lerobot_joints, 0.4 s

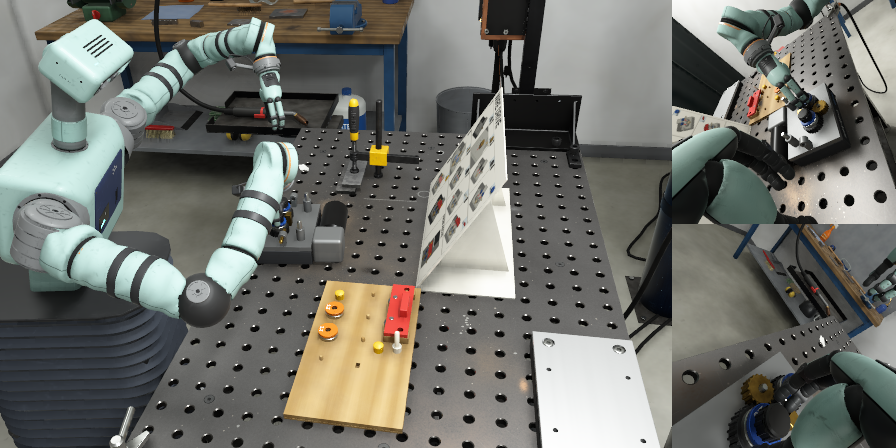R joints 79 38 -37 101 124 -102 9, 483 -10 93, 0 0 -100, -9 100 0, 41, tips 13 13 105, 18 66 105, 4 66 105. L joints 80 92 -39 110 149 -88 0, 467 248 193, 0 0 -100, -36 93 0, 35, tips 13 -16 104, 18 -63 105, 3 -63 105. Torso joints 151. Camera 640 -1135 814, -2 83 -55, 100 -1 -5
{"right_j1.pos": 79.5, "right_j2.pos": 38.3, "right_j3.pos": -37.4, "right_j4.pos": 100.5, "right_j5.pos": 124.5, "right_j6.pos": -102.5, "right_j7.pos": 8.8, "right_grip.pos": 50, "right_thumb_x.pos": 12.5, "right_thumb_y.pos": 12.6, "right_thumb_z.pos": 104.8, "right_index_x.pos": 17.7, "right_index_y.pos": 65.8, "right_index_z.pos": 105.2, "right_middle_x.pos": 3.8, "right_middle_y.pos": 65.5, "right_middle_z.pos": 105.2, "left_j1.pos": 79.7, "left_j2.pos": 92.2, "left_j3.pos": -38.5, "left_j4.pos": 110.3, "left_j5.pos": 149.2, "left_j6.pos": -87.7, "left_j7.pos": 0.4, "left_grip.pos": 43, "left_thumb_x.pos": 12.9, "left_thumb_y.pos": -15.8, "left_thumb_z.pos": 104.4, "left_index_x.pos": 17.7, "left_index_y.pos": -62.9, "left_index_z.pos": 105.1, "left_middle_x.pos": 3.5, "left_middle_y.pos": -63.3, "left_middle_z.pos": 105.2, "t1.pos": 150.7}

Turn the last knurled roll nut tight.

{"right_j1.pos": 83.7, "right_j2.pos": 34.3, "right_j3.pos": -39.5, "right_j4.pos": 88.9, "right_j5.pos": 141.7, "right_j6.pos": -114.7, "right_j7.pos": -11.5, "right_grip.pos": 50, "right_thumb_x.pos": 13.1, "right_thumb_y.pos": 12.4, "right_thumb_z.pos": 104.8, "right_index_x.pos": 17.7, "right_index_y.pos": 65.9, "right_index_z.pos": 105.2, "right_middle_x.pos": 3.8, "right_middle_y.pos": 65.6, "right_middle_z.pos": 105.2, "left_j1.pos": 79.8, "left_j2.pos": 92.2, "left_j3.pos": -38.5, "left_j4.pos": 110.4, "left_j5.pos": 149.2, "left_j6.pos": -87.7, "left_j7.pos": 0.5, "left_grip.pos": 43, "left_thumb_x.pos": 13.0, "left_thumb_y.pos": -15.4, "left_thumb_z.pos": 104.4, "left_index_x.pos": 17.7, "left_index_y.pos": -63.0, "left_index_z.pos": 104.5, "left_middle_x.pos": 3.5, "left_middle_y.pos": -63.3, "left_middle_z.pos": 105.2, "t1.pos": 150.7}
